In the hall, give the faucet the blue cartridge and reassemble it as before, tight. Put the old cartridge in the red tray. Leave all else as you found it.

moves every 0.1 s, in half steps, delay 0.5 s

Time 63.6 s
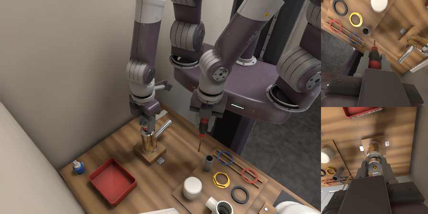C545 R484637366500600500430500571037e502519395 L532629357500600500406500534029e571515366

R500498500
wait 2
R500490500
R499480501
R470484509500502500500
R434496515499502501500
R417524517
R416552516499498501500
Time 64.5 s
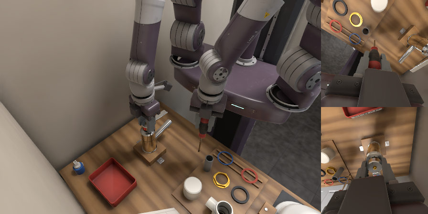C545 R484638366500600501430500571037e502519395 L532629357500600500406500534029e571515366

R423570515499494501500
R432580515500492503500
R443586513500488503500
R452592510498484504500
R464598509498480504500
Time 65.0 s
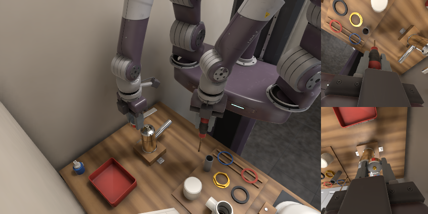C545 R472637369500600499431501572037e496520397 L532629357500600500406500534029e571515366

R479600506498478504500
R491576503500484503500
R500544503
R504518502499498501500
R504504502
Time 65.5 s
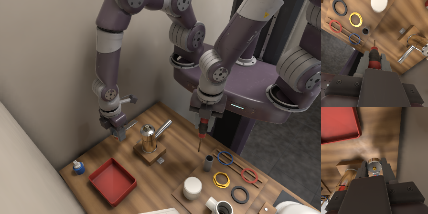C545 R454660372500600499424501565037e476539390 L531629357500600500406500534029e571515366

hold
hold
R504504502500500500522
hold
hold
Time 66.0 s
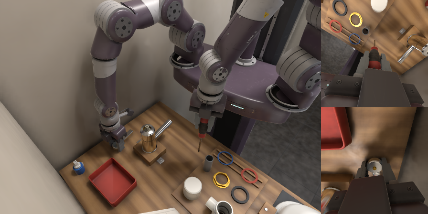C545 R451677373499600498417500556037e469553387 L531629357500600500406500534029e571515366

hold
R501494501
R501470501
R503440500500504500516
R508418500501512499500
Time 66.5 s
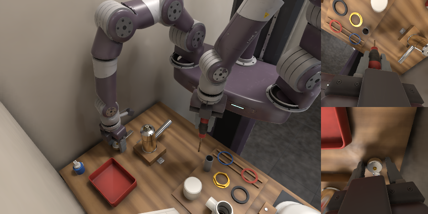C545 R451677373499600498417500556059e469553387 L532629357500600500406500534029e571515366

R516410499501518499500
R523408498501520499500
R531410495501518499500
R541416491501514499500
R553422492501512499500
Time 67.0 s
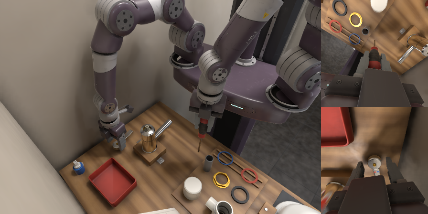C545 R451671373499600498418500557060e471548389 L531629357500600500406500534029e571515366

R564430489500508497500
R574444488
R584460484501498499500
R584484484
R574522488503500497500
